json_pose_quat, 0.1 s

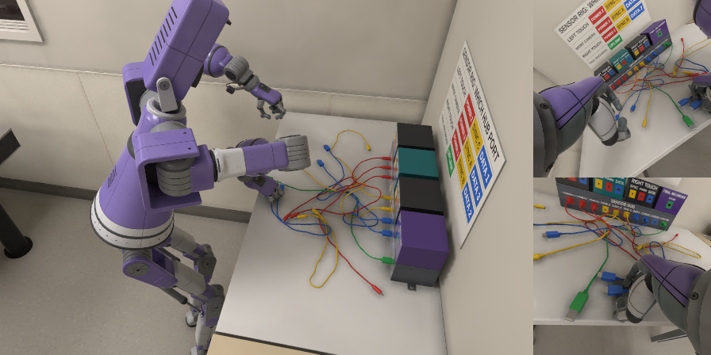R 354 10 -2, 24 21 -95, 66 -75 0, 14, tips 17 26 106, 17 67 108, 6 43 74, -10 40 66. L 428 188 188, 14 -12 -98, -77 60 -19, 7, tips 17 -31 106, 18 -63 108, 6 -43 74, -10 -40 66. Base. Camera 51 -945 1041, 21 69 -69, 95 -31 -3
{"right": {"position": [0.354, 0.010, -0.002], "rotation": [0.058, -0.923, -0.349, -0.154], "gripper": 0.014, "thumb": [0.017, 0.026, 0.106], "index": [0.017, 0.067, 0.108], "middle": [0.006, 0.043, 0.074], "ring": [-0.010, 0.040, 0.066]}, "left": {"position": [0.428, 0.188, 0.188], "rotation": [0.038, -0.436, 0.895, -0.086], "gripper": 0.007, "thumb": [0.017, -0.031, 0.106], "index": [0.018, -0.063, 0.108], "middle": [0.006, -0.043, 0.074], "ring": [-0.010, -0.040, 0.066]}, "base": [0.000, 0.000, 0.000]}

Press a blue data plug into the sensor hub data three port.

{"right": {"position": [0.358, 0.013, -0.002], "rotation": [0.067, -0.900, -0.405, -0.150]}, "left": {"position": [0.428, 0.189, 0.188], "middle": [0.006, -0.044, 0.075]}}
